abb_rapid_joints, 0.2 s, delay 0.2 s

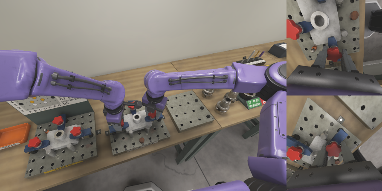R joints 109 40 69 114 -53 -92 -48, 436 -116 76, 0 0 -100, -57 -82 0, 40. L joints 149 -6 32 112 -6 -46 131, 414 43 76, 0 0 -100, -97 26 0, 40. Torso joints 700. Base. Camera 126 -15 588, 64 -11 -76, -17 -99 0
T_ROB_R: MoveAbsJ [108.8,40.2,69.1,114.4,-53.2,-91.5,-47.8], vmax, fine, tool0;
T_ROB_R: g_MoveTo 40.2;
T_ROB_L: MoveAbsJ [149.1,-5.8,31.7,112.2,-6.1,-46.1,131.5], vmax, fine, tool0;
T_ROB_L: g_MoveTo 40.5;
Set_torso [700.5];
Set_base [0.0,0.0,0.0];

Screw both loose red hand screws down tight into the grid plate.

T_ROB_R: MoveAbsJ [118.2,36.8,58.7,114.4,-50.8,-81.7,9.7], vmax, fine, tool0;
T_ROB_R: g_MoveTo 0.5;
T_ROB_L: MoveAbsJ [139.3,6.9,40.5,111.6,-27.7,-55.0,88.1], vmax, fine, tool0;
T_ROB_L: g_MoveTo 30.6;
Set_torso [701.6];
Set_base [-0.1,0.0,0.0];
